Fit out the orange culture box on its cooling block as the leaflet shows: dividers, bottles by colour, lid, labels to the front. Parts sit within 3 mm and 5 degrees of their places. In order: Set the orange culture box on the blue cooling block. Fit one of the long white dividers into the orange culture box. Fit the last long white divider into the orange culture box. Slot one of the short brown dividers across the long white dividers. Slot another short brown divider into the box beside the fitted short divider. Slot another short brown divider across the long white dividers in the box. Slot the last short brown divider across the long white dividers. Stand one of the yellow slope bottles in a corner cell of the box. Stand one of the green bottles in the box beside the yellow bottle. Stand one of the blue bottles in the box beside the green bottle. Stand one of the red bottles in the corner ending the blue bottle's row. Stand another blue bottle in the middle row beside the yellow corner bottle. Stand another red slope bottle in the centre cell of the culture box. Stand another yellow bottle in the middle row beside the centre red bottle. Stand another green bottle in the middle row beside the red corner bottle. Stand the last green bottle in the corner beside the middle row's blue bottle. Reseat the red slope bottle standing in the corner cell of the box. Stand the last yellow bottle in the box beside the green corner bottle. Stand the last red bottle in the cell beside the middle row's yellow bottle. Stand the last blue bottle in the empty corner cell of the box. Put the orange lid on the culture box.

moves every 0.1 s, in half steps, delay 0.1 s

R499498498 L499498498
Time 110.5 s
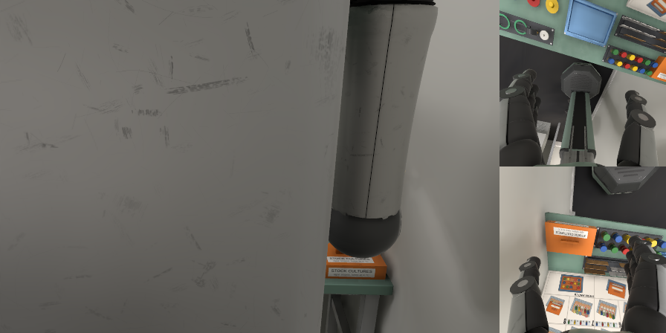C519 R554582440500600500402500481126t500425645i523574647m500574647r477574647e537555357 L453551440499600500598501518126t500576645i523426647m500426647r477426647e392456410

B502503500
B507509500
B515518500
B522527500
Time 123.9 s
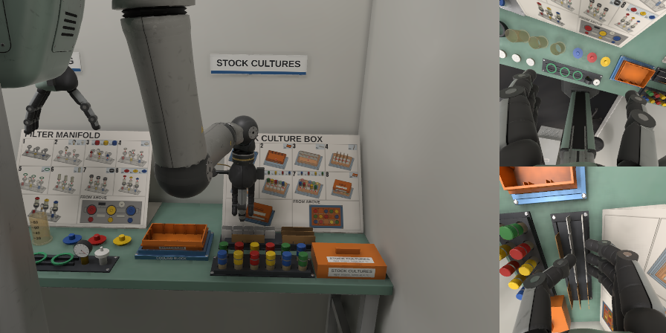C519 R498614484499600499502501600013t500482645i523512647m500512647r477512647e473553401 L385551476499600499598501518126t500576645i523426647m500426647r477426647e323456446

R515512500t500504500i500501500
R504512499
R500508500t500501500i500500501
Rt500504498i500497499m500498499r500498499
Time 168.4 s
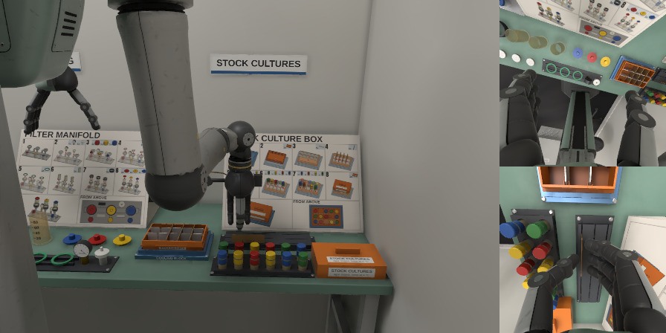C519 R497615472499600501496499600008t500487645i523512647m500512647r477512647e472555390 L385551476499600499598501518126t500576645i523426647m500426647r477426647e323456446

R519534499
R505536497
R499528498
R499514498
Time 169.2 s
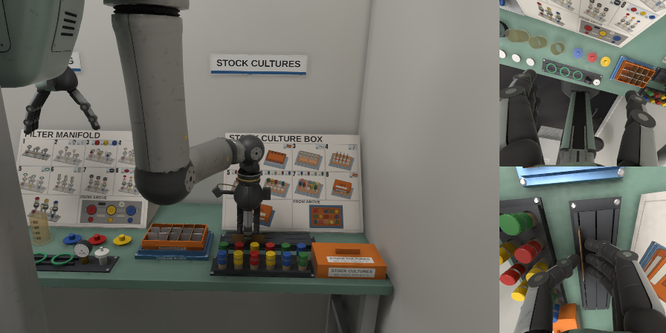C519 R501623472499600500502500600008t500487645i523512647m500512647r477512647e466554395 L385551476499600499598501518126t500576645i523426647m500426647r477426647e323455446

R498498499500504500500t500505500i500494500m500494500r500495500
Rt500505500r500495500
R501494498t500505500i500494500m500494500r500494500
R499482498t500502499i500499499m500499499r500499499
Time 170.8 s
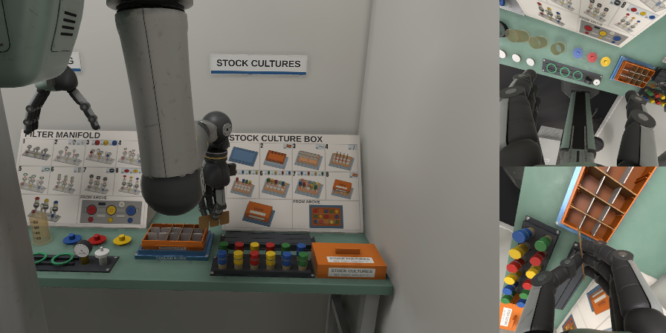C519 R476609472494600501445496583000t500492644i523506646m500506647r477507646e471555386 L385551476499600499598501518126t500576645i523426647m500426647r477426647e323455446

R434498498500438506500
R434498500500438506500
R435498500500438506500
R434498500498438508500
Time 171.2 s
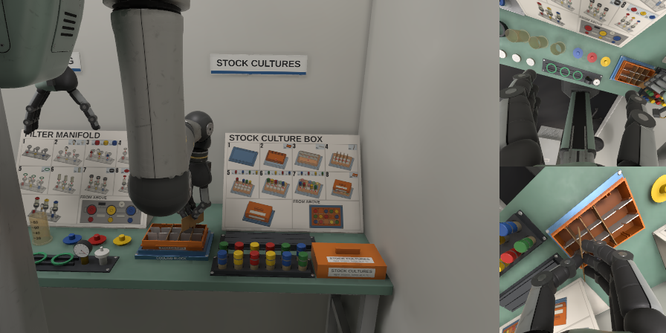C519 R462609473490599498413492549000t500492644i523506646m500506647r477507646e467555385 L385551476499600499598501518126t500576645i523426647m500426647r477426647e324456446

R434498498498440506500
R428500498498448506500
R426500498499460504500
R444504499499478502500
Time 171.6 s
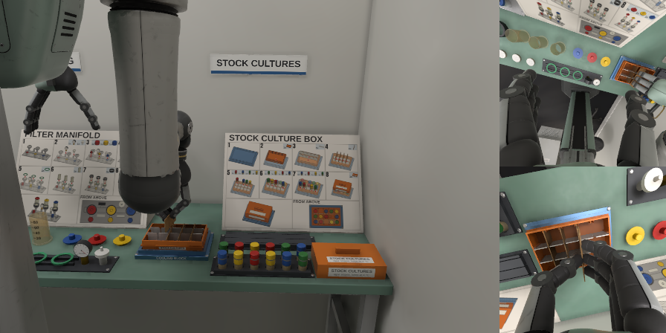C519 R447609473488599492401489510000t500492644i523506646m500506647r477507646e462555388 L385551476499600499598501518126t500576645i523426647m500426647r477426647e323456446

R471510498
R490508499
R497502497
R501498498
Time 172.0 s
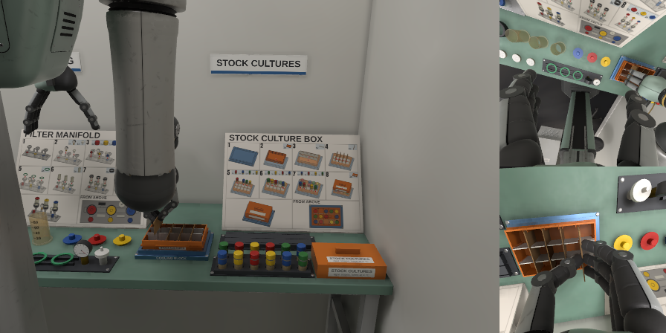C519 R441610473488599491401489504000t500492644i523506646m500506647r477507646e460555389 L385551476499600499598501518126t500576645i523426647m500426647r477426647e323456446

R501498498500500500500
hold
hold
R499498496501502498500
R501506498498502499500
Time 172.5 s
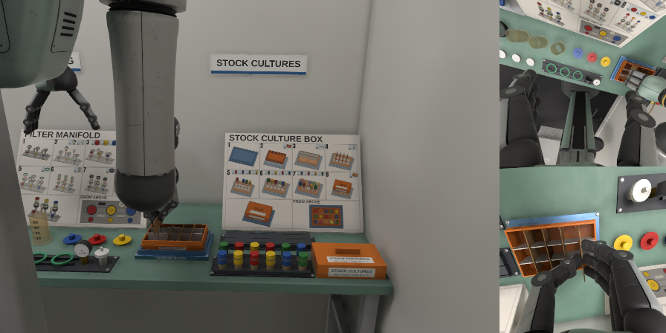C519 R441610472488599491401489504000t500492644i523506646m500506647r477507646e460555389 L385551476499600499598501518126t500576645i523426647m500426647r477426647e323456446

R500514500496502501500
R499512502
R499508502501500498500
R501508498509500498500
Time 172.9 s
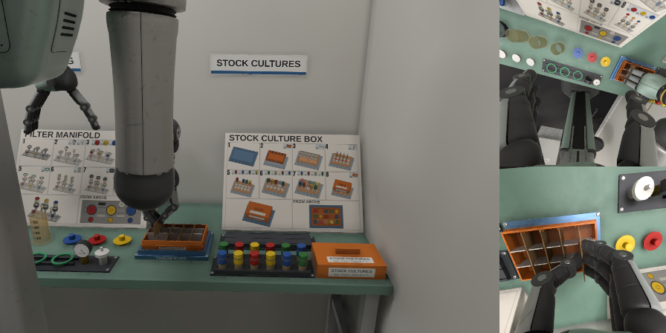C519 R441613473488599489401489505000t500492644i523506646m500506647r477507646e459555390 L385551476499600499598501518126t500576645i523426647m500426647r477426647e323456446

R500510492515500500500
R499516489515500500500
R501524490513500499500
R500528494
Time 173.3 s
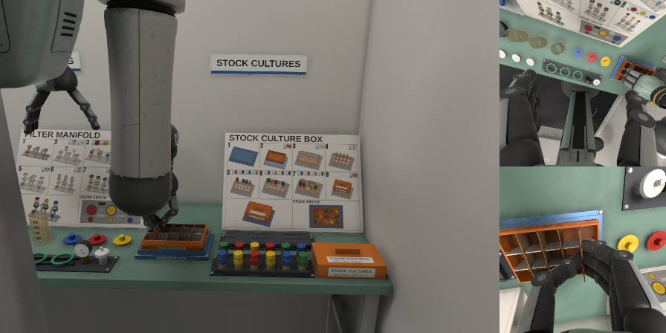C519 R441616472489599498401489504000t500492644i523506646m500506647r477507646e459555385 L385551476499600500598501518126t500576645i523426647m500426647r477426647e323456446

R499524496
R499514498
hold
hold
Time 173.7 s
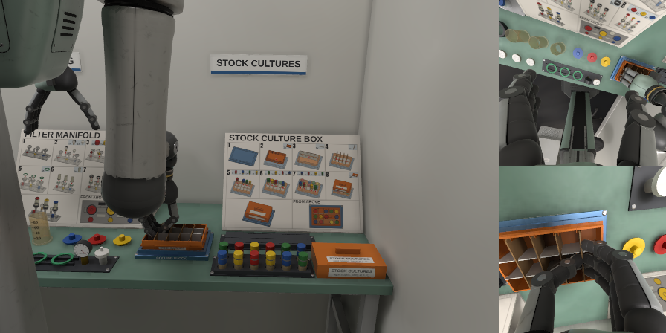C519 R441620472489599500401489504000t500492644i523506646m500506646r477507646e457554383 L385552477499600499598501518126t500576645i523426647m500426647r477426647e323456446

hold
hold
R501498498500498500500t500505498i500498499m500497498r500498499
R501498498500496500500t500499500i500499500m500499500r500499500
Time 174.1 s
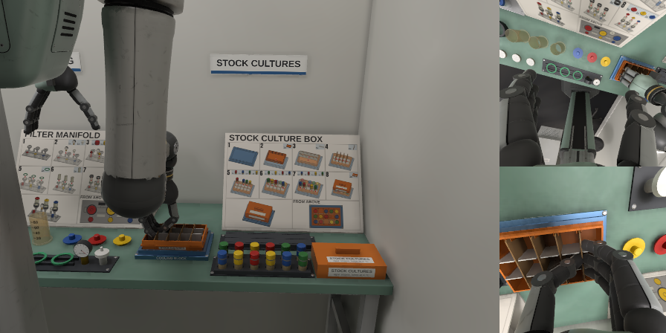C519 R441620472489599500401489504000t500492644i523506646m500506646r477507646e457554383 L385551476499600499598501518126t500576645i523426647m500426647r477426647e323456446

Ri500501500m500501500r500501500
Rt500499500
Ri500501500m500501500r500502500
Rt500499500i500502500m500502500r500502500
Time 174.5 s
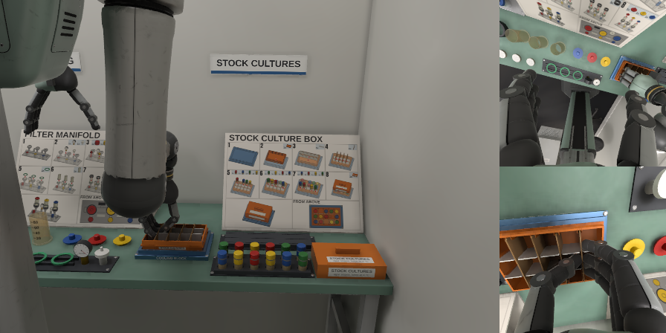C519 R441620472489599499401489502000t500490645i523508647m500507647r477507646e457554383 L385551476499600499598501518126t500576645i523426647m500426647r477426647e323456446

R499486498t500497500i500503500m500503500r500504500
R501472498500502500500t500497499r500505500
R505462495501512498500t500498500
R511460491499524496500i500502500m500502500
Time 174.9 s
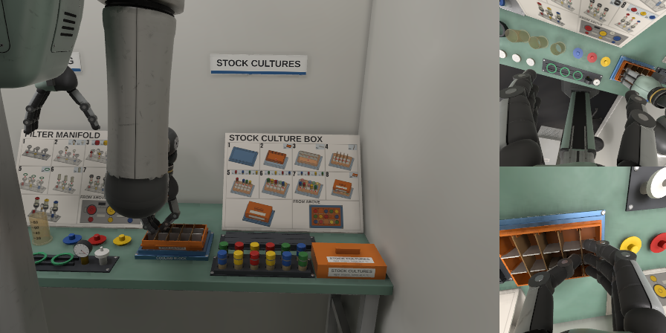C519 R441617472489599500401489504005t500488644i523510647m500510647r477511646e458555383 L385551476499600499598501518126t500576645i523426647m500426647r477426647e323456446

R521472485500538494500r500500501
R528486483498550491500
R530494482496556491500
R530498483496554491500
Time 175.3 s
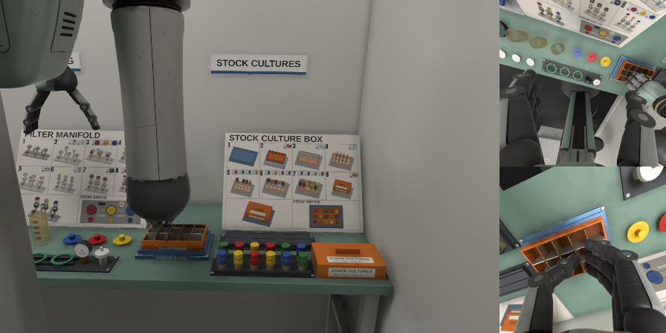C519 R446612469495600501406495535007t500487645i523512647m500511647r477512647e467555381 L385551476499600499598501518126t500576645i523426647m500426647r477426647e323456446

R527500485498542493500t500499500e537498510
R523500486497528495500
R513498491
hold
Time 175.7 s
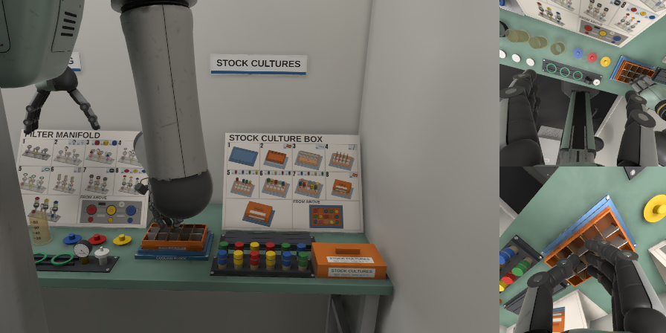C519 R452612466500600500419500559007t500486645i523512647m500512647r477512647e475554382 L385551476499600499598501518126t500576645i523426647m500426647r477426647e323456446

R501498498500500500500
hold
Ri500501500m500501500r500501500
Rt500491504i500513504m500509503r500514504
Rt500475506i500545505m500529505r500545504
Rt500455504i500568496m500547503r500568495
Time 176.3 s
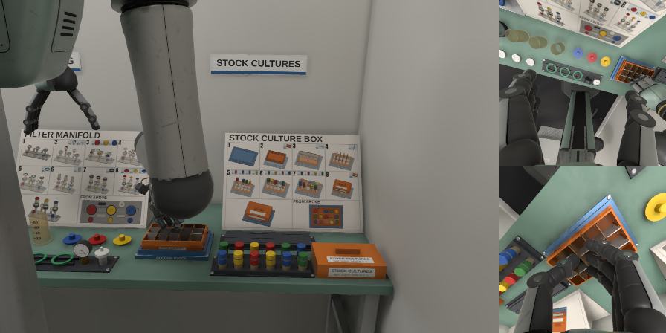C519 R452612466500600499420500560010t500485645i523514647m500513647r477514648e475554382 L385551476499600499598501518126t500576645i523426647m500426647r477426647e323456446

Rt500449499i500569486m500551498r500568486
Rt500459496i500552478m500539495r500552479
Ri500529483
Rt500484495m500509497r500516488
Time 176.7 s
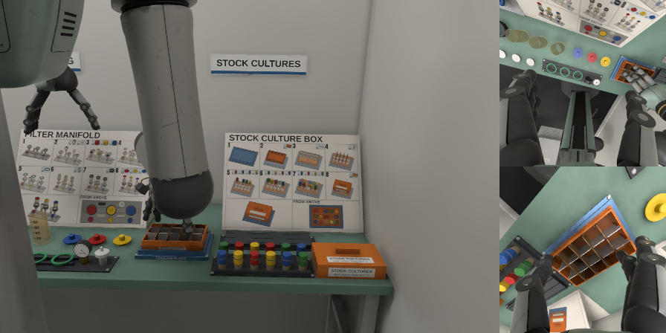C519 R452612466500600499420500559109t500439650i523587641m500565650r477587641e475554382 L385551476499600499598501518126t500576645i523426647m500426647r477426647e323456446

Ri500507494
R501498496500502500500t500497498m500499499
R513498491500508500500t500504499m500495500
R525500484500516500500t500508500m500492500
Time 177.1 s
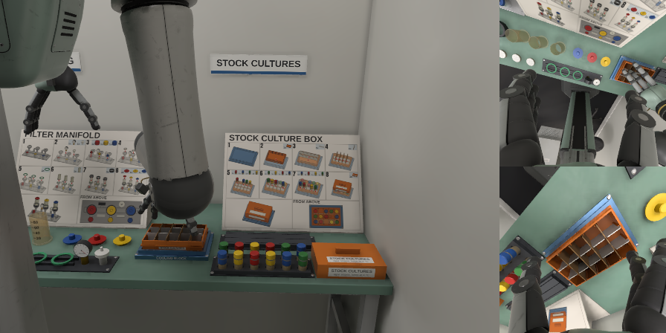C519 R452612466500600499420500560126t500425645i523601630m500573647r477602629e475554382 L385551476499600499598501518126t500576645i523426647m500426647r477426647e323456446

R530500482500534500500t500510500m500490500
R532498482500554500500t500510499m500490499
R530498483501562498500t500509499m500489499
R525498486501562498500t500507499m500489499
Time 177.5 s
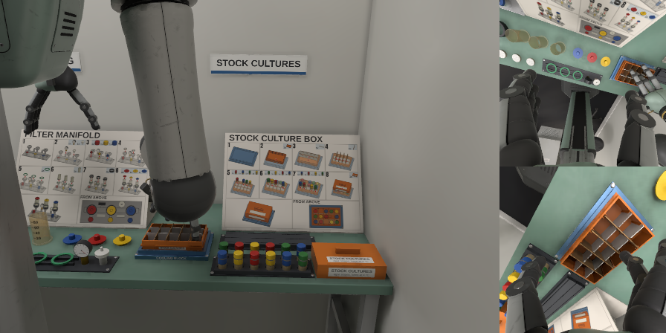C519 R458612463499600499438500578109t500435646i523602629m500562647r477603629e477554378 L385551476499600499598501518126t500576645i523426647m500426647r477426647e323456446

R520498487500560500500t500506500m500489500
R520498487500560500500t500506500m500489501
R520500487500562500500t500507500m500489501
R523500486501562498500t500508500m500488500
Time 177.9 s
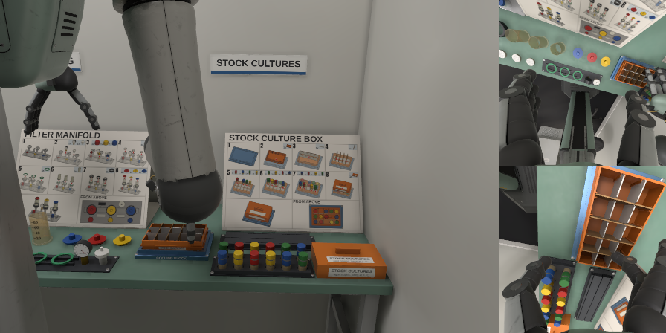C519 R464612460499600499479500598089t500442645i523602629m500549646r477603629e479553377 L385551476499600499598501518126t500576645i523426647m500426647r477426647e323456446

R521498485501560498500t500509500m500489500
R520498487500560500500t500509500m500489500e516498509
R520498489500560500500t500509500m500489500
R520498489500560500500t500509500m500488500e508498500
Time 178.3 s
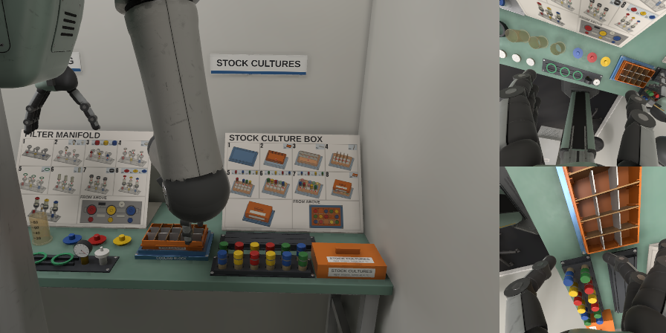C519 R468612457500600500526500597068t500451645i523602629m500536647r477603629e482553377 L385551476499600499598501518126t500576645i523426647m500426647r477426647e323456446

R520498487500562500500t500509500m500488500e498498491
R520500487500562500500t500509500m500494500e494500486
R521500485500560500500t500510500m500495500e497500489
R521498485500560500500t500511500m500497500e497498489
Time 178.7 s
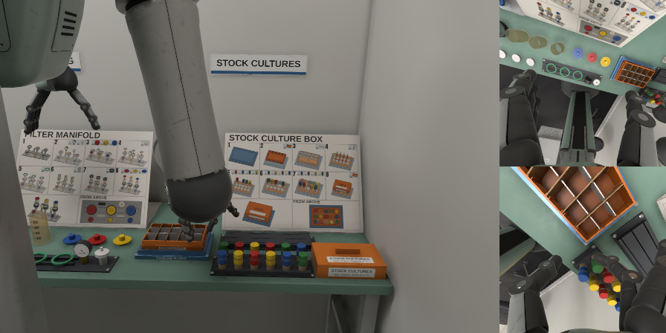C519 R473612455499600500567501574046t500460645i523602629m500524647r477603629e482553375 L385551476499600499598501518126t500576645i523426647m500426647r477426647e324456446

R522498488501560498500t500512500e498498493
R520500487500560500500t500512500e496500493
R520500487500560500500t500503499i500499501m500494498r500499501e496500493
R520498487500562500500t500502500i500501500m500499500r500500501e494500490
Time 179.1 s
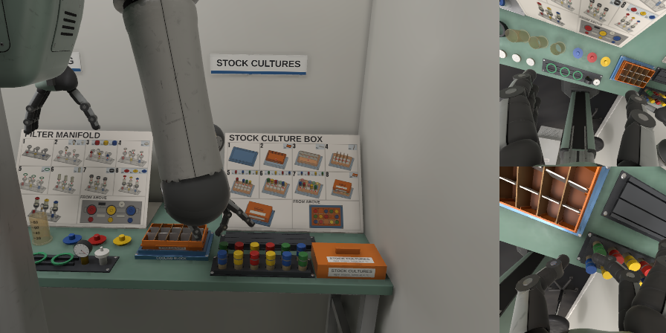C519 R478612453499600500593501537031t500472645i523602629m500521647r477603629e482552372 L385551476499600499598501518126t500576645i523426647m500426647r477426647e324456446

R520498487500562500500t500503500e496498493
R520498487500562500500t500504499i500499500m500498499e494500492
R520498487500562500500t500508498i500497503m500491497r500497502e493500494
R520500487500560500500t500502500i500502498m500501500r500501499e491500493
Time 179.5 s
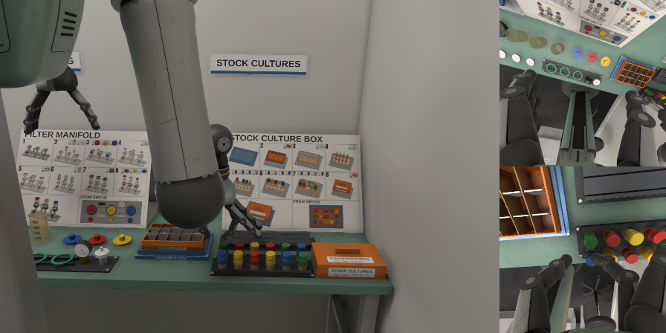C519 R483612450499600500600501491026t500475645i523602630m500519646r477602630e480552370 L385551476499600499598501518126t500576645i523426647m500426647r477426647e324456446

R523500486500560500500m500504501e493500494
R525498484500560500500t500499501i500503497r500503498e491500493
R532498482500558500500i500503497r500504497e491498493
R538500477500552500500r500502498e485500494
